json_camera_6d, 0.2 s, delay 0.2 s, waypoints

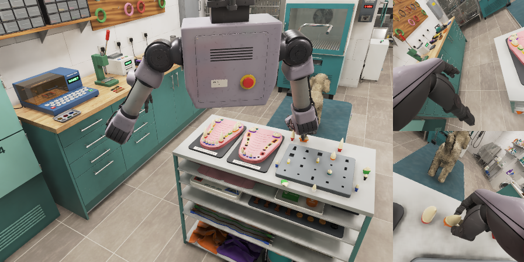R 635 36 1576, 6 85 52, 73 -39 56, 9, tips 14 28 124, 22 60 125, 5 43 71, -11 40 63, -27 38 57. L -262 -136 1455, 5 85 52, 1 52 -85, 96, tips 15 12 123, 26 -105 124, 5 -106 125, -16 -106 122, -40 -102 103. Base. Camera 922, -5 -85 -52
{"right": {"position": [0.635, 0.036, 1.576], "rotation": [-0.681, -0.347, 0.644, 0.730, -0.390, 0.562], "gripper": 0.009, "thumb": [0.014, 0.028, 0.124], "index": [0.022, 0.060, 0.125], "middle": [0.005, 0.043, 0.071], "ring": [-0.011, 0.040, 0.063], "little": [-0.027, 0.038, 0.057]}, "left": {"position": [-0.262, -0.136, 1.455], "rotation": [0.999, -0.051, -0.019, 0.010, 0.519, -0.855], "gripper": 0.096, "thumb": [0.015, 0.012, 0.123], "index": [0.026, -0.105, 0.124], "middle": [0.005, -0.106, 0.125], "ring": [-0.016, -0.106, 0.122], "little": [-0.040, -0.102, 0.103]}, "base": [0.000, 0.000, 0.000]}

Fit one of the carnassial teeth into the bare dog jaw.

{"right": {"position": [0.631, -0.024, 1.540], "rotation": [-0.682, -0.347, 0.644, 0.729, -0.390, 0.562], "gripper": 0.000, "thumb": [0.017, 0.045, 0.119], "index": [0.020, 0.043, 0.118], "middle": [0.005, 0.043, 0.067], "ring": [-0.011, 0.040, 0.060], "little": [-0.027, 0.038, 0.055]}, "left": {"position": [-0.262, -0.136, 1.455], "rotation": [0.999, -0.050, -0.019, 0.010, 0.519, -0.855], "gripper": 0.096, "thumb": [0.015, 0.012, 0.123], "index": [0.026, -0.105, 0.124], "middle": [0.005, -0.106, 0.125], "ring": [-0.016, -0.106, 0.122], "little": [-0.040, -0.102, 0.103]}, "base": [0.000, 0.000, -0.001]}
